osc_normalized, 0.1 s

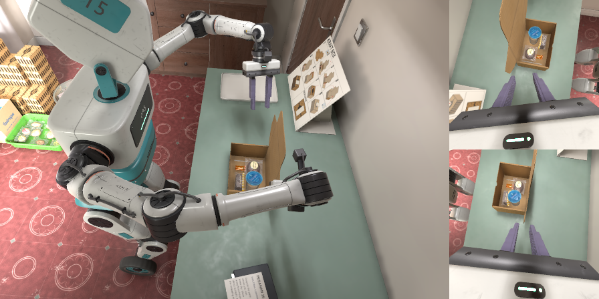R 595 -194 225, -3 40 -91, 100 1 -3, 30. L 531 196 227, 11 -40 -91, -94 -33 3, 48. Base. Camera 418 -590 927, -1 62 -78, 100 8 5

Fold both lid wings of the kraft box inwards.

[0.003, 0.001, 0.004, 0.001, 0.005, -0.006, 0.54, 0.088, 0.018, -0.002, -0.003, 0.005, -0.117, 0.29, 0.000, 0.000, 0.000]
